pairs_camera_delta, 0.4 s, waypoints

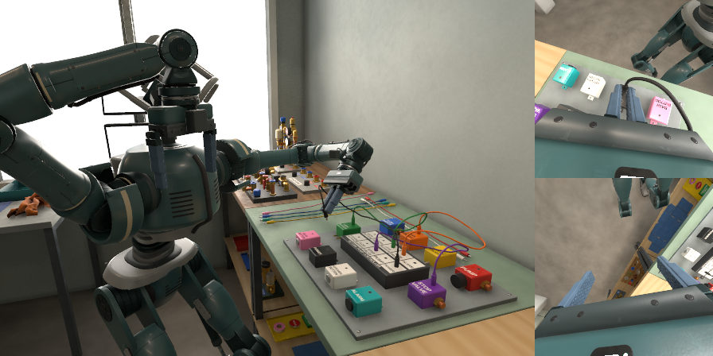R -144 -9 612, 3 96 27, 55 -24 80, 110. L 170 87 957, -52 82 -25, -45 -1 89, 10. Base. Camera 519, -3 -96 -27

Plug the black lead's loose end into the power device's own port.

R: position x=+0 y=+0 z=+1 | L: position x=+8 y=+58 z=+6 rotation rx=+7.3 ry=-19.8 rz=+5.5 grip=-10 | base forward=+0 left=+0 turn_left=+0.0
